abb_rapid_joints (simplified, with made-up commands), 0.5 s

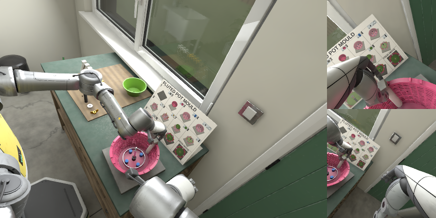R joints 60 124 -51 113 -69 56 -167, 449 -463 333, 0 0 -100, 100 0 0, 104, tips 9 -10 133, 25 112 135, 6 113 135, -11 113 131. L joints 83 10 -73 87 45 -89 88, 646 -190 126, -1 0 -100, -100 7 1, 19, tips 15 -26 134, 16 -75 135, 7 -48 70, -11 -45 63. Torso joints 651. Base. Camera 237 -513 867, 55 46 -70, 77 -60 22
T_ROB_R: MoveAbsJ [60.1,124.5,-51.3,113.5,-69.2,56.2,-166.9], v10, fine, tool0;
T_ROB_R: g_MoveTo 103.7;
T_ROB_R: Set_thumb [8.8,-10.0,133.1];
T_ROB_R: Set_index [24.9,112.3,134.9];
T_ROB_R: Set_middle [6.5,112.7,135.3];
T_ROB_R: Set_ring [-11.4,113.1,131.3];
T_ROB_L: MoveAbsJ [82.9,9.9,-73.1,87.1,44.6,-88.6,88.3], v10, fine, tool0;
T_ROB_L: g_MoveTo 19.2;
T_ROB_L: Set_thumb [14.5,-25.8,133.7];
T_ROB_L: Set_index [16.2,-74.9,135.3];
T_ROB_L: Set_middle [7.2,-47.6,70.5];
T_ROB_L: Set_ring [-10.6,-45.0,63.4];
Set_torso [651.4];
Set_base [0.0,0.0,0.0];

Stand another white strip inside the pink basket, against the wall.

T_ROB_R: Set_thumb [8.8,-9.9,133.1];
T_ROB_R: Set_middle [6.5,112.7,135.4];
T_ROB_L: MoveAbsJ [86.7,11.5,-70.7,88.6,48.6,-91.2,87.3], v100, fine, tool0;
T_ROB_L: g_MoveTo 19.8;
T_ROB_L: Set_thumb [14.8,-25.8,133.7];
T_ROB_L: Set_index [16.3,-75.7,135.3];
T_ROB_L: Set_middle [6.2,-47.5,78.3];
T_ROB_L: Set_ring [-10.6,-44.0,70.3];
